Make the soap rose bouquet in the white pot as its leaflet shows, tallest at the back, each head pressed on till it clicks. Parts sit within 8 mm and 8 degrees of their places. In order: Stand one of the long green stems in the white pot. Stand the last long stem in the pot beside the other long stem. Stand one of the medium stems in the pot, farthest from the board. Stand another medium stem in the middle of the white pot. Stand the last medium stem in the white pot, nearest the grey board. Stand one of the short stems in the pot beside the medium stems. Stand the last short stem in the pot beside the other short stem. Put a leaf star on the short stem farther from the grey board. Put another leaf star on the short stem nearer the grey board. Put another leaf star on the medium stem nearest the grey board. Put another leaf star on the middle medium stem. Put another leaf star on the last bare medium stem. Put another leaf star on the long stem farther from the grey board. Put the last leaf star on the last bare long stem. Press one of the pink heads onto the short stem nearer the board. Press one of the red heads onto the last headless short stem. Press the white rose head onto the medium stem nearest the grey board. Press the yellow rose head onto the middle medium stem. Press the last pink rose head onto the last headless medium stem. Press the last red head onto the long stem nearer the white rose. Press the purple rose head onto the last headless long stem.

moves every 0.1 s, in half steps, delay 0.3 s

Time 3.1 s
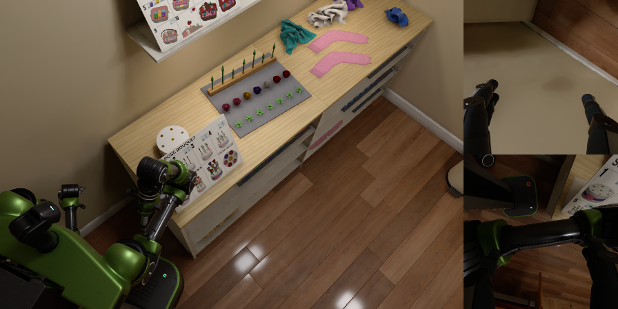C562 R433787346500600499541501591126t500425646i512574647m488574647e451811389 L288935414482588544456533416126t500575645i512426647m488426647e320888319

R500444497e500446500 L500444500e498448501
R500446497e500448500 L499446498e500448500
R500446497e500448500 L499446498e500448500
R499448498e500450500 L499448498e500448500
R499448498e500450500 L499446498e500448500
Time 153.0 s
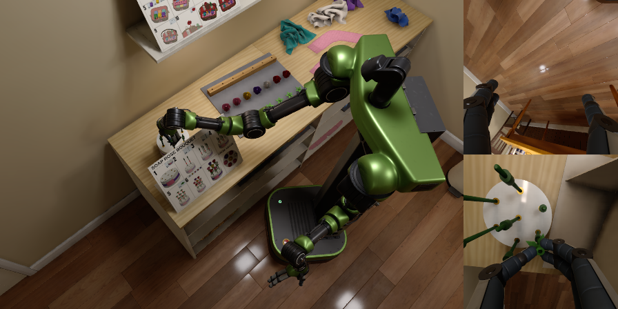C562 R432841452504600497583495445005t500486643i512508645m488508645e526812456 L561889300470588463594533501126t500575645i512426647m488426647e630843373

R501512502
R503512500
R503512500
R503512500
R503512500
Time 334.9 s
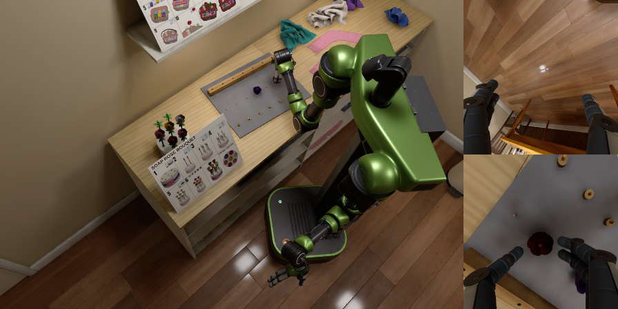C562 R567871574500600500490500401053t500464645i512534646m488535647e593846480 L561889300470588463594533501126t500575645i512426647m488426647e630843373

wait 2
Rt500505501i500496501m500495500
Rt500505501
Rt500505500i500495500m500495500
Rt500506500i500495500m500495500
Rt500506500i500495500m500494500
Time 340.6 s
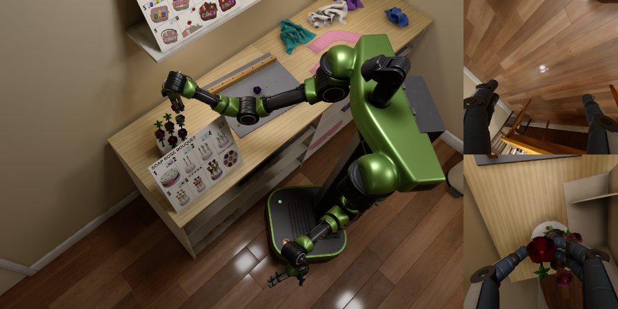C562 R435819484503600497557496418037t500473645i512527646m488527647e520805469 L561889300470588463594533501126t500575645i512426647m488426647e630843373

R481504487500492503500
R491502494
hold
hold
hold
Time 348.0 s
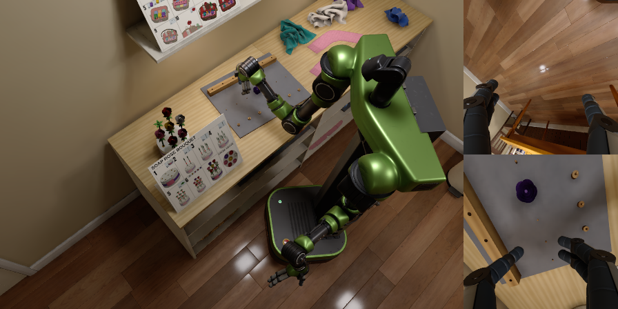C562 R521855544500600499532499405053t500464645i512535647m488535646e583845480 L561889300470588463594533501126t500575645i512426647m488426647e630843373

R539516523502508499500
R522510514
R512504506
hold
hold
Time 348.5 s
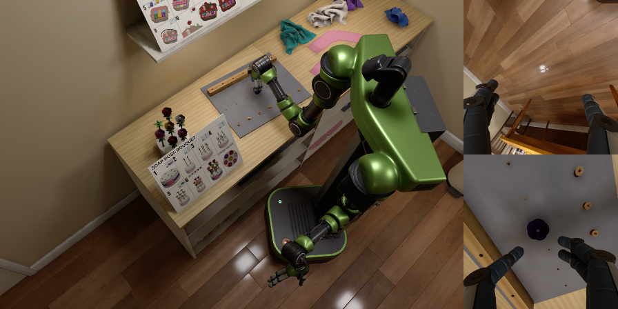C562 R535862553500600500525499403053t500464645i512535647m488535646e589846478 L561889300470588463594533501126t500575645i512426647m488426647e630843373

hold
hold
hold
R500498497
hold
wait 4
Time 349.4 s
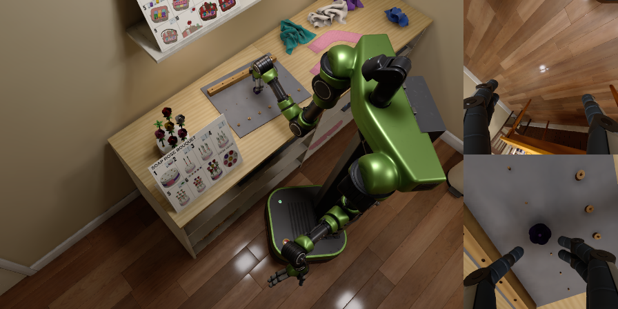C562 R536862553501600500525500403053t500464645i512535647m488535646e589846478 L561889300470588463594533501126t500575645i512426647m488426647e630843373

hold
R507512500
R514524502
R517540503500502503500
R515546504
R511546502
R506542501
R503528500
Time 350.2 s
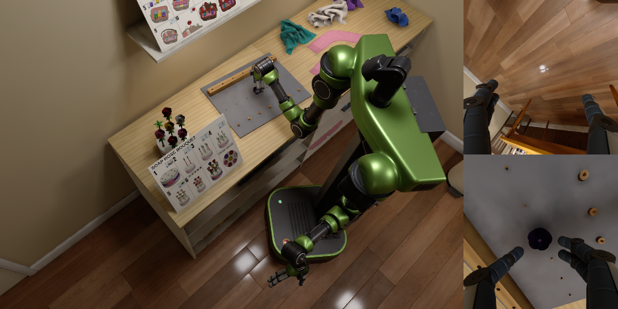C562 R538868554500600499524499403053t500464645i512535647m488535646e591847475 L561889300470588463594533501126t500575645i512426647m488426647e630843373

R502514499
hold
hold
hold
Rt500504501i500496500m500496501
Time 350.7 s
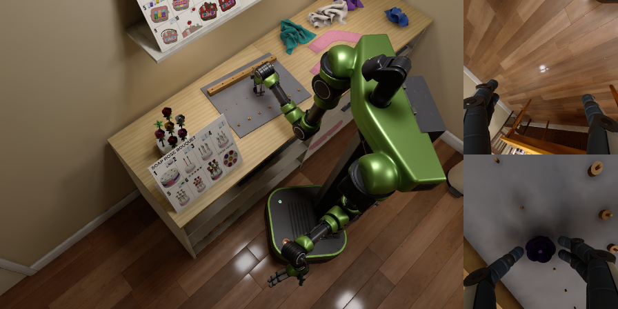C562 R538874554500600500524500403053t500464645i512535647m488535646e593847473 L561889300470588463594533501126t500575645i512426647m488426647e630843373

Ri500495500
Rt500505500i500495499m500495500
Rt500505500i500495500m500495500
Rt500505500i500495500m500494500
Rt500505500i500495500m500495500
Rt500499500i500499500m500495500
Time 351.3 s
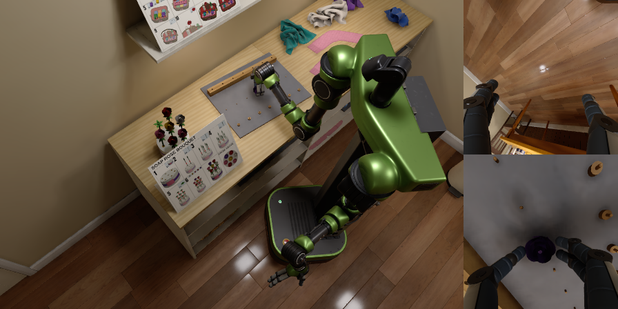C562 R538874554500600500524500403045t500469646i512530646m488531647e593847473 L561889300470588463594533501126t500575645i512426647m488426647e630843373

Rt500502499i500498499m500498499
Rt500507498i500496499m500496499
Rt500512497i500493498m500494498
Rm500493498
Ri500492498
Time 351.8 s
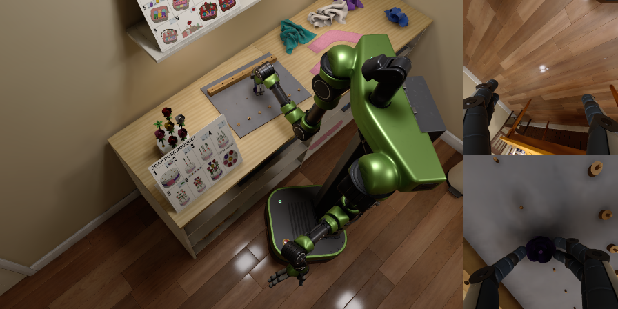C562 R538874554500600500524500403039t500470646i512527646m488526647e593847473 L561889300470588463594533501126t500575645i512426647m488426647e630843373

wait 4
R502486499
R502476499
R502466499
R500464497500498500500
R491462491
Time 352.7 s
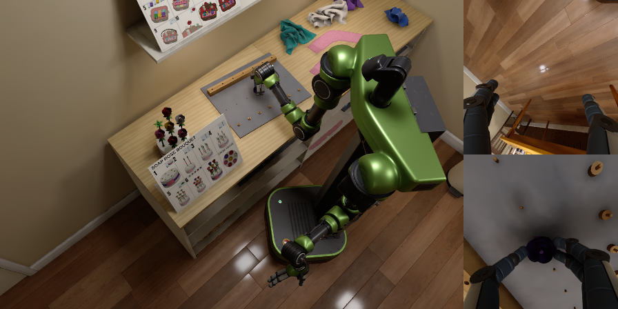C562 R538873554500600500524500403037t500472645i512527646m488526646e593847473 L561889300470588463594533501126t500575645i512426647m488426647e630843373

R480462482500496500500
R457458462500492500500
R436452442499490498500
R417446427499490498500
R407442419499490498500
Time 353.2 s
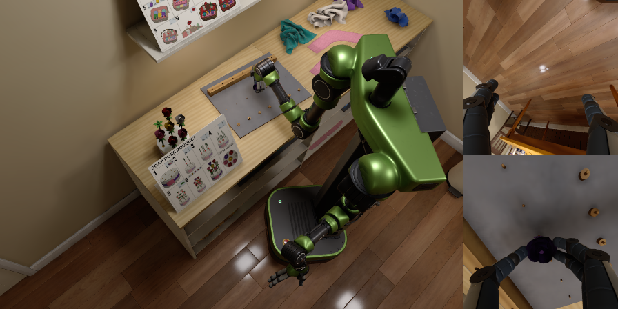C562 R537866553500600500525500403037t500472645i512527646m488526646e591846475 L561889300470588463594533501126t500575645i512426647m488426647e630843373

R404444414498490501500
R402442415498490501500
R402444415498490501500
R402442415497490500500
R402444415497490500500
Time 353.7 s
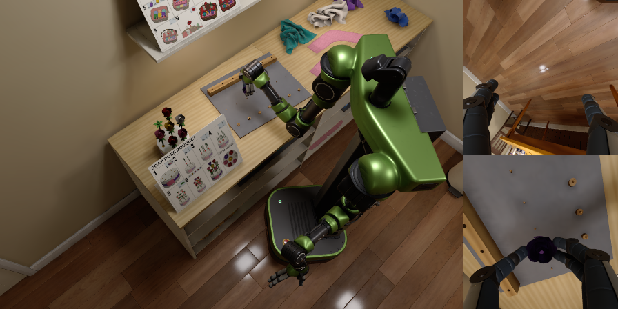C562 R520855538501600500532500405037t500472645i512527646m488526646e583845477 L561889300470588463594533501126t500575645i512426647m488426647e630843373

R402444415497490500500
R400446417498490501500
R399446415498490501500
R399446415498490501500
R399444415498490501500
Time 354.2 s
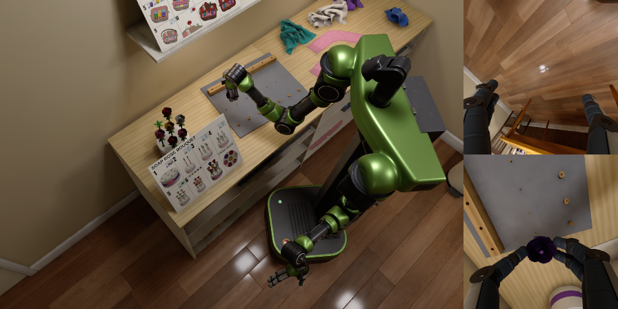C562 R496842518501600499540499408037t500472645i512527646m488526646e564840478 L561889300470588463594533501126t500575645i512426647m488426647e630843373

R400444417498490501500
R400444417497490500500
R400446417497490500500
R400446417498490501500
R400446417498490501500
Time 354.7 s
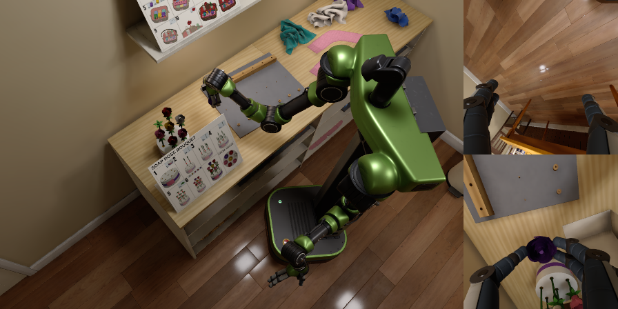C562 R476832502501600498546498411037t500472645i512527646m488526646e548832475 L561889300470588463594533501126t500575645i512426647m488426647e630843373

R400446417498490501500
R394450419498490501500
R391456421498490501500
R384468428500490503500
R380480436500490503500
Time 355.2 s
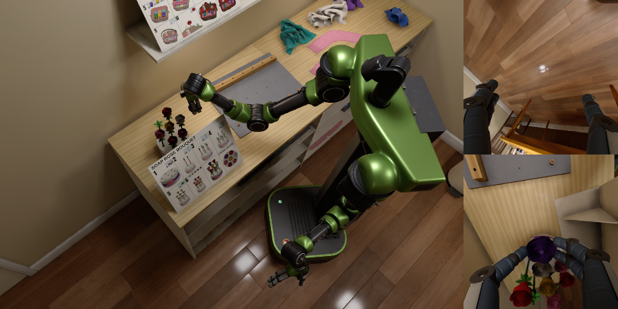C562 R452820483502600497553496415037t500472645i512527646m488526646e527814467 L561889300470588463594533501126t500575645i512426647m488426647e630843373

R378498450500490503500
R381512462498490501500
R400522478498492501500
R424522491500492503500
R454518498
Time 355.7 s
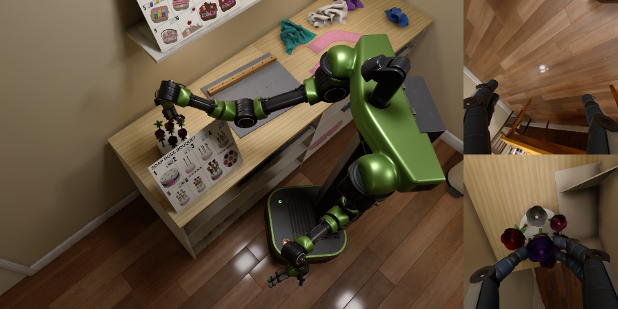C562 R426816469503600497559496419037t500472645i512527646m488526646e513791460 L561889300470588463594533501126t500575645i512426647m488426647e630843373

R476512500498496504500
R490506503
R498502504500498503500
hold
R504500502
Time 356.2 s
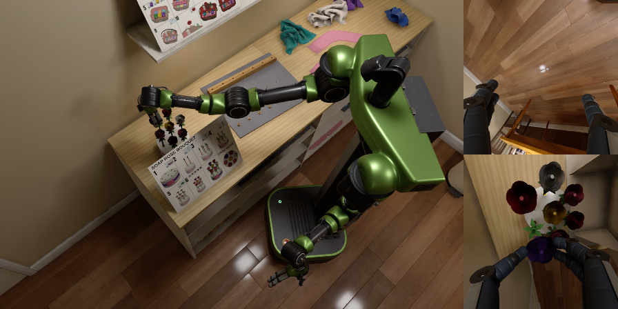C562 R413819466503600497562496422037t500472645i512527646m488526646e508777460 L561889300470588463594533501126t500575645i512426647m488426647e630843373

hold
hold
hold
hold
R504498502
hold
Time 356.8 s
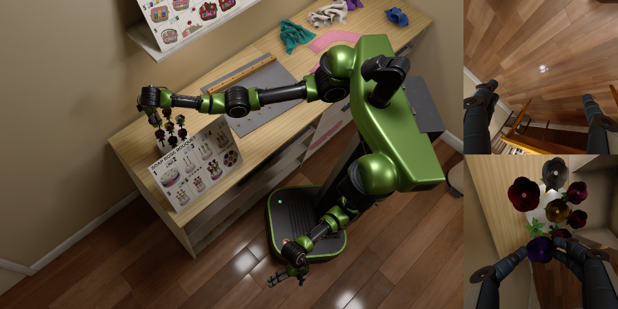C562 R412820467502600497563496422037t500472645i512527646m488526646e508777460 L561889300470588463594533501126t500575645i512426647m488426647e630843373

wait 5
R507498503t500515495i500488497m500488496
R509498506t500523492i500482495m500482494
R510500510
R510500510m500482494
R511500512
R511500512
R509500513
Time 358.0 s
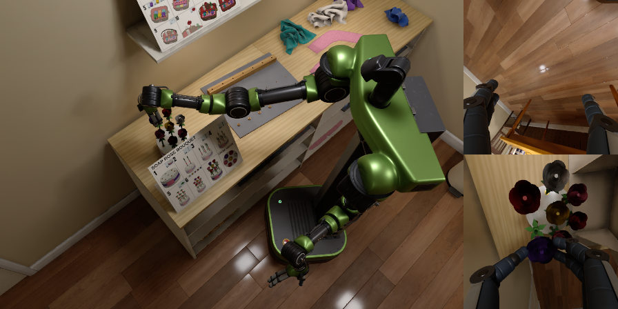C562 R413820468502600497563496422036t500473645i512527646m488526646e508779461 L561889300470588463594533501126t500575645i512426647m488426647e630843373

R510502510
R510502510
R509504509
R506504508
R505508504
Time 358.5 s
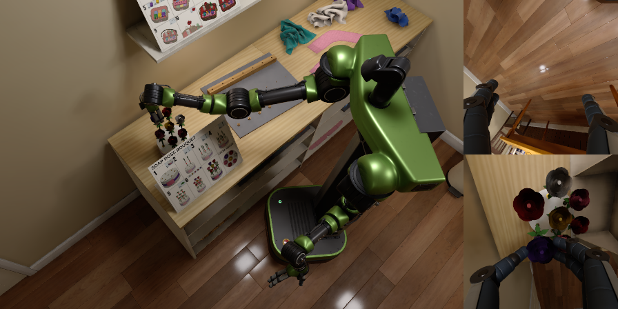C562 R414820470502600497563496422036t500473645i512527646m488526646e509782462 L561889300470588463594533501126t500575645i512426647m488426647e630843373

R504510502
R503512500
R503512500
R503512500
R501512502
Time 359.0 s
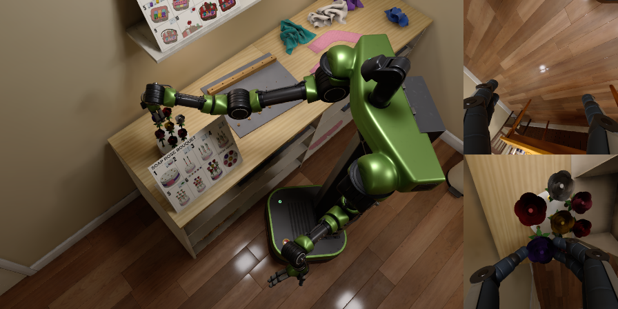C562 R415822472502600497563496422036t500473645i512527646m488526646e510784463 L561889300470588463594533501126t500575645i512426647m488426647e630843373

R498514501
R498516501
R498518501
R500518503
R501516502
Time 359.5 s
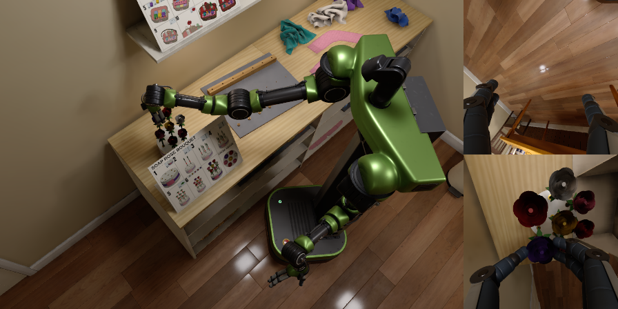C562 R415824472502600497563496422035t500474644i512527646m488526646e510784463 L562889300470588463594533501126t500575645i512426647m488426647e630843373

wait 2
R503504500t500511497i500490498m500490498
R503500500t500500501i500499500m500499500
R503498500t500499500i500501500m500501500
Rt500498500i500503500m500503500
Rt500497499i500504500m500504500
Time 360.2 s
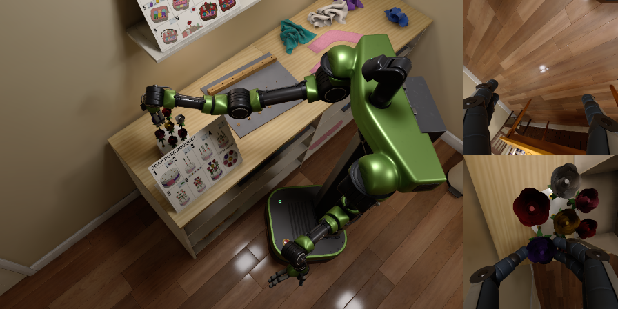C562 R414825472502600497563497422036t500474644i512527646m488526646e510783463 L562889300470588463594533501126t500575645i512426647m488426647e630843373

R503494500t500494500i500506500m500507500
R503476500t500494500
R507458503t500495501
R521450515500500500500
R541452532
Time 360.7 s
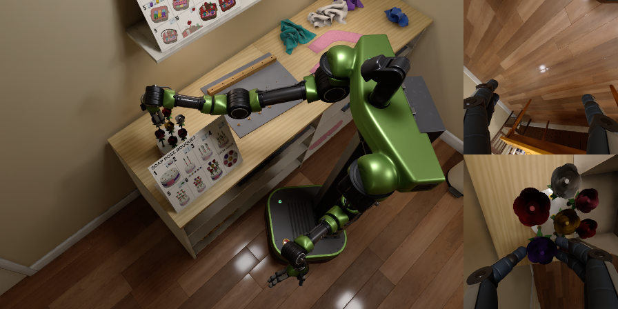C562 R414825472502600497563496422047t500468645i512532646m488532646e509783463 L561889300470588463594533501126t500575645i512426647m488426647e630843373

R568468557
R588486574
R599506586
R602520589
R602528589
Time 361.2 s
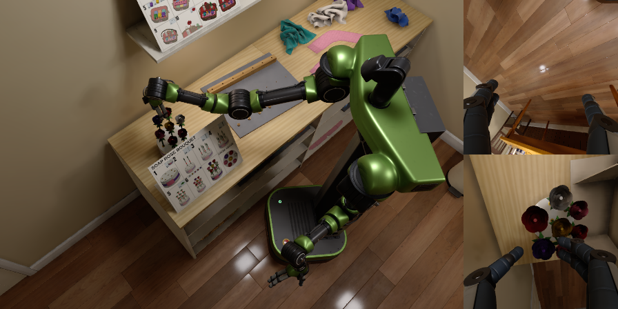C562 R419817476502600497563497422053t500464645i512534646m488535646e512789465 L561889300470588463594533501126t500575645i512426647m488426647e630843373

R600534588
R595536584
R586534578
R570528563
R554520547
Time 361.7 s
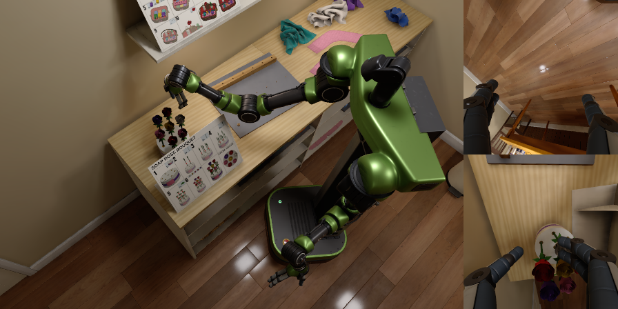C562 R440820495502600497563496422053t500464645i512534646m488535646e524809475 L561889300470588463594533501126t500575645i512426647m488426647e630843373

R534514530
R520508518
hold
R506500501
hold
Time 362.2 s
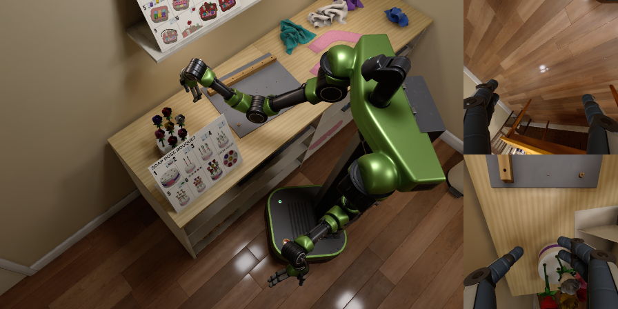C562 R454826508502600497563496422053t500464645i512534646m488535646e533819481 L561889300470588463594533501126t500575645i512426647m488426647e630843373

hold
hold
hold
R502498499
hold
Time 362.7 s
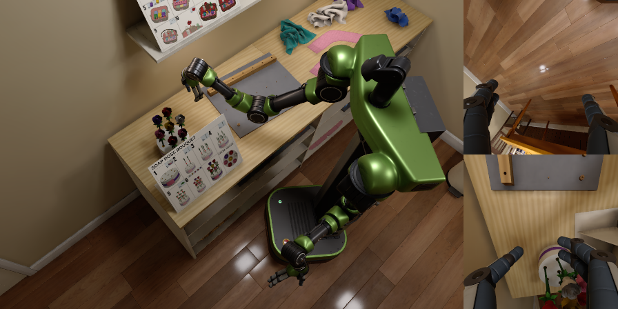C562 R455827509502600497563496422053t500464645i512534646m488535646e534820481 L561889300470588463594533501126t500575645i512426647m488426647e630843373

hold
R502498499
hold
hold
hold
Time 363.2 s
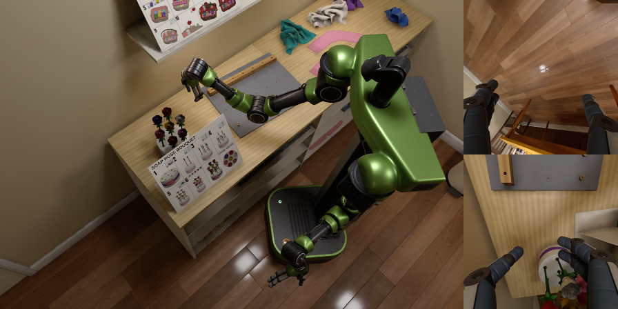C562 R455827509502600497563496422053t500464645i512534646m488535646e534820481 L561889300470588463594533501126t500575645i512426647m488426647e630843373

done
